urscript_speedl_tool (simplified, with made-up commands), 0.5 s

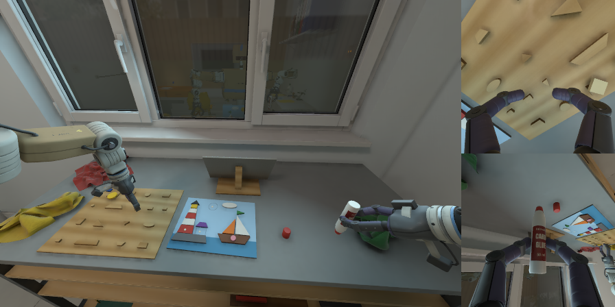R 311 352 256, -34 71 62, -88 0 -48, 19, tips 0 -18 146, 0 18 146. L -385 495 413, 0 100 0, -74 0 67, 41, tips 0 30 130, 0 -28 130. Base. Head 14 31. Camera 544, 0 53 85, 100 0 0

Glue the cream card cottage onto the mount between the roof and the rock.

right: speedl(in_tool([-0.001, 0.002, 0.000, 0.00, 0.00, 0.00]), a=5)
right: rq_move(248)
right: set_thumb([0.000, 0.000, 0.000])
right: set_index([0.000, 0.000, 0.000])
left: speedl(in_tool([0.002, 0.000, 0.000, 0.00, 0.00, 0.00]), a=5)
left: rq_move(172)
left: set_thumb([0.000, 0.000, 0.000])
left: set_index([0.000, 0.000, 0.000])
set_base([-0.080, 0.220, -0.287])
set_head([0.00, 0.00])
